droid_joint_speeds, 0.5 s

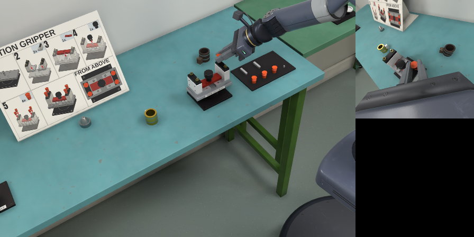R joints -2 32 94 74 30 82, 613 131 134, 59 50 -63, 65 -76 0, 16. Torso joints 472. Base. Camera -203 880 1030, 57 -38 -73, -63 -77 -9

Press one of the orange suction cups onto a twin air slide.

[0.00, -0.03, -0.01, -0.07, 0.01, 0.07, 1.00, -0.001, 0.000, 0.000, 0.000]
